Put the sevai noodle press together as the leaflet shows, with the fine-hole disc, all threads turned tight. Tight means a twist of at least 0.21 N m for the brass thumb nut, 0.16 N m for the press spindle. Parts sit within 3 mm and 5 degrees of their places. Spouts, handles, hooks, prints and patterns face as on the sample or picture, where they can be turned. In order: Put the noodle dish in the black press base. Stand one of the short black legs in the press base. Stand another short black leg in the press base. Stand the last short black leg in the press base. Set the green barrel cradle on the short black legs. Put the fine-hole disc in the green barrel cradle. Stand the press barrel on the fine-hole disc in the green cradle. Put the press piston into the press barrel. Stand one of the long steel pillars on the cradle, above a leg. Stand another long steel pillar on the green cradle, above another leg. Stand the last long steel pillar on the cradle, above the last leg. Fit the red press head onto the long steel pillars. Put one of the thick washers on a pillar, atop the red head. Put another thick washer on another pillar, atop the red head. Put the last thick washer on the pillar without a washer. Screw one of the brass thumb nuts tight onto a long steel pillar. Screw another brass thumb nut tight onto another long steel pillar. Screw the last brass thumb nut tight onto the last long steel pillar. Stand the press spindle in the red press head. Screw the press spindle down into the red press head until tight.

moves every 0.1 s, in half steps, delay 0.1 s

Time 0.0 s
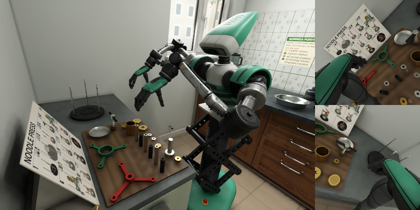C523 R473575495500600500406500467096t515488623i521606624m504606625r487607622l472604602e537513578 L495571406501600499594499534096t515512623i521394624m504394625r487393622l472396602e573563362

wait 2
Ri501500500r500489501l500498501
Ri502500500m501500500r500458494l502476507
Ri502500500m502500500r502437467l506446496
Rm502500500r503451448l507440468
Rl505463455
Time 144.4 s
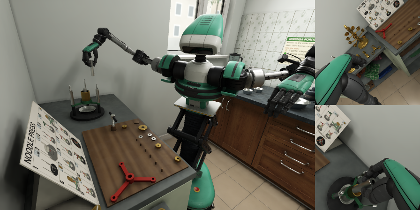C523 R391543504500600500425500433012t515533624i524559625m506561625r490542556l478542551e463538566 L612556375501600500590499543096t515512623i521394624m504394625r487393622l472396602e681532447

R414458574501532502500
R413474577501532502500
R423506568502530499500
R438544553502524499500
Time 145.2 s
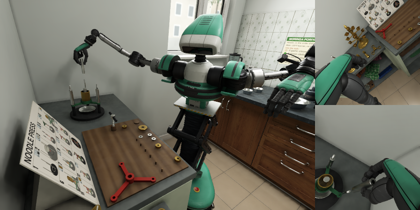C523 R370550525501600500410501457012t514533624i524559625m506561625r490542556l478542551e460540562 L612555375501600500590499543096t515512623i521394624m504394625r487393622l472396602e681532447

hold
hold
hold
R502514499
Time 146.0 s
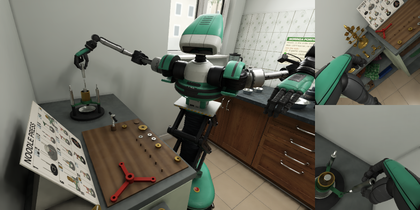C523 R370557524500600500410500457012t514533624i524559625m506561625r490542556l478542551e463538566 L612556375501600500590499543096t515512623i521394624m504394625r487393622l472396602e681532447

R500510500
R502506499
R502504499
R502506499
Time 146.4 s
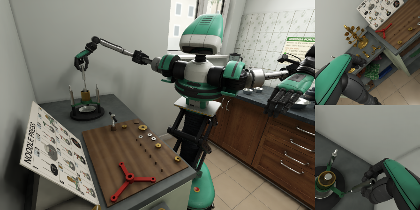C523 R369559524500600500409500457012t514533624i524559625m506561625r490542556l478542551e464538567 L612556375501600500590499543096t515512623i521394624m504394625r487393622l472396602e681532447

R500506500
R500504500
hold
hold
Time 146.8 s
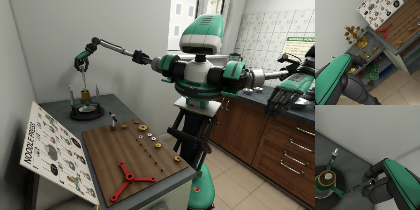C523 R369560524500600500409500457012t514533624i524559625m506561625r490542556l478542551e464538567 L612556375501600500590499543096t515512623i521394624m504394625r487393622l472396602e681532447

hold
R503522501
R503548501
R503576503
R501588502
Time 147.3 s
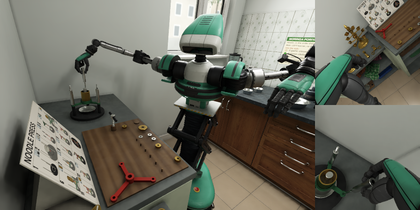C523 R370566525500600501409500457012t514533624i524559625m506561625r490542556l478542551e466537569 L612556375501600500590499543096t515512623i521394624m504394625r487393622l472396602e681532447

R501598502
R500596500
R502580499
R502558499t501507498i499496498r500501500
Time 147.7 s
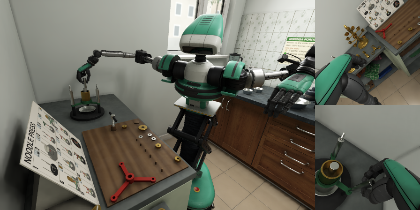C523 R370586525500600501409500457012t514533624i524558625m506561625r490542556l478542551e468537571 L612556375501600500590499543096t515512623i521394624m504394625r487393622l472396602e681532447

R502532499t501502500i500499500m500499500
R500514500t500499500i500501500m500501500r500499500
R500502500t500499500i500501500m500502500r500499500
Rt500499500i500502500m500502500
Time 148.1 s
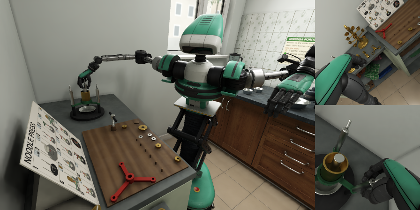C523 R370592525500600501409500457015t514531624i524560625m506562625r490542556l478542551e467537571 L612556375501600500590499543096t515512623i521394624m504394625r487393622l472396602e681532447

Rt500498500i500503500m500503500
Rt500495500i500507500m500505500r500500501l500499501
Ri500507500r500498503l500499503
Rr500499506l500499503
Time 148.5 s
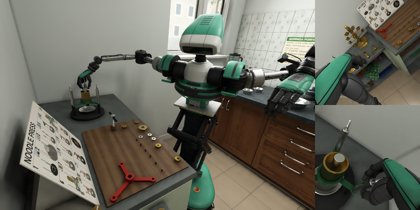C523 R370592525500600501410500457025t514527624i524566625m506567625r490541557l478541552e468537571 L612556375501600500590499543096t515512623i521394624m504394625r487393622l472396602e681532447

Rt501498500l501499506
R500486500r500500503l500500504
R500466500r500500502l500500503
R500434500t500494500i500506500m500506500r500500502l500500502
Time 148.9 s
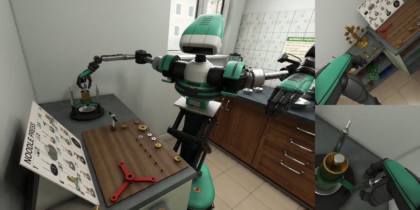C523 R370590525500600501409500457028t515526624i524568625m506568625r490540562l478540557e468537571 L612556375501600500590499543096t515512623i521394624m504394625r487393622l472396602e681532447

R500406500t500490500i500510500m500511500r500500502
R501390497m500509500r500500502
R504390494r500500502
R516410476l501499501
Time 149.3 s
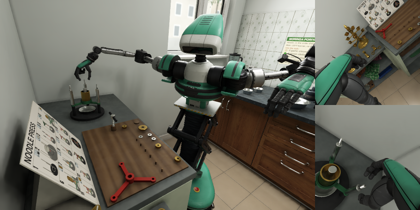C523 R370572525500600500409500458046t515517624i524577625m506578625r490540565l478540559e467536570 L612556375501600500590499543096t515512623i521394624m504394625r487393622l472396602e681532447

R535438450
R552472423500498500500
R563500408e501502502
R566518404
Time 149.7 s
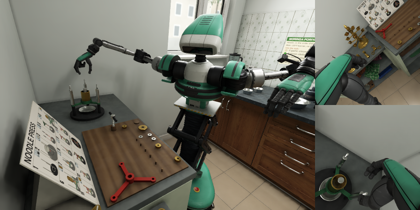C523 R377561514500600500410500457048t515516624i524578625m506578625r490540566l479539560e466536569 L612556375501600500590499543096t515512623i521394624m504394625r487393622l472396602e681532447

R565528403500498500500
R566532404
R565532403499496498500
R566532404
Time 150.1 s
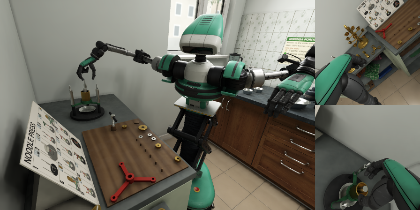C523 R390567494499600501410500456048t515516624i524578625m506578625r490540566l479539560e466536568 L612556375501600500590499543096t515512623i521394624m504394625r487393622l472396602e681532447

R566534404
R565532403500498500500
R565532403500496500500
R565532403
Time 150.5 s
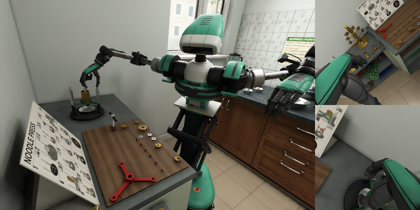C523 R404574472500600501411500454048t515516624i524578625m506578625r490540566l479539560e458542560 L612556375501600500590499543096t515512623i521394624m504394625r487393622l472396602e681532447

R566532404
R566532404500498500500
R564532405
R565532403500498500500
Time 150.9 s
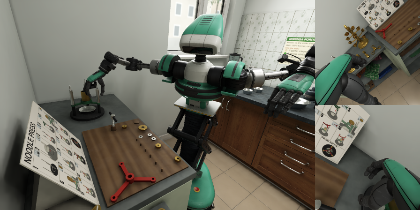C523 R415580455500600501412500453048t515516624i524578625m506578625r490540566l479539560e452550550 L612556375501600500590499543096t515512623i521394624m504394625r487393622l472396602e681532447

R566532404500498500500e478548409
R566532404500496500500
R564530405
R566530404
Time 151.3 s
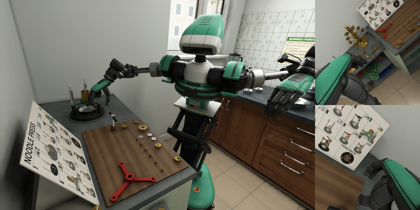C523 R430588433500600501413500451048t515516624i524578625m506578625r490540566l479539560e447562527 L612556375501600500590499543096t515512623i521394624m504394625r487393622l472396602e681532447

R566532404499498498500
R565532403
R566532404498498501500
R566532404498498501500e527516406
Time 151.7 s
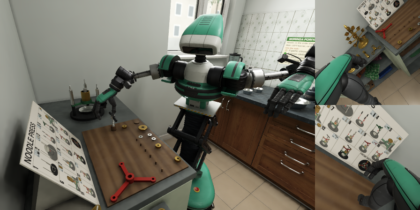C523 R441594416500600501413501450048t515516624i524578625m506578625r490540566l479539560e449567511 L612556375501600500590499543096t515512623i521394624m504394625r487393622l472396602e681532447

R566532404e532510408
R564532405500498500500
R566534404500496500500
R566532404
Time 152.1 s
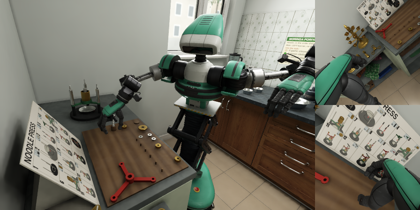C523 R455601394500600502414501449048t515516624i524578625m506578625r490540566l479539560e458571487 L612556375501600500590499543096t515512623i521394624m504394625r487393622l472396602e681532447

R566532404498498501500
R564532405498498501500
R564534405
R563542408498498501500
